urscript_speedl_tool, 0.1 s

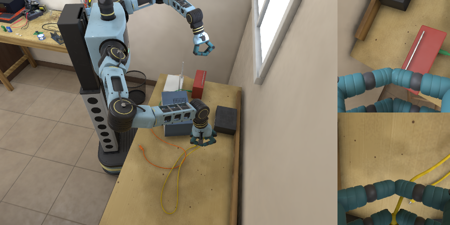R 182 859 534, 23 97 -11, -96 24 12, 0, tips 19 -5 110, 19 7 111, -19 10 109, -19 -10 109. L 222 727 1022, 35 85 -39, -94 28 -21, 0, tips 19 3 108, 19 -6 109, -19 -5 107, -19 4 107. Base. Camera 946, 2 77 64, 100 -2 0

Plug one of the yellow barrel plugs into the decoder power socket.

speedl(in_tool([-0.091, -0.015, -0.008, -0.16, -0.05, 0.72]), a=5) # right
rq_move(255) # right
set_thumb([0.000, 0.000, 0.000]) # right
set_index([0.000, 0.000, 0.000]) # right
set_middle([0.000, 0.000, 0.000]) # right
set_ring([0.000, 0.000, 0.000]) # right
speedl(in_tool([0.000, 0.000, 0.000, 0.00, 0.00, 0.00]), a=5) # left
rq_move(255) # left
set_thumb([0.000, 0.000, 0.000]) # left
set_index([0.000, 0.000, 0.000]) # left
set_middle([0.000, 0.000, 0.000]) # left
set_ring([0.000, 0.000, 0.000]) # left
set_base([0.000, 0.000, 0.00])
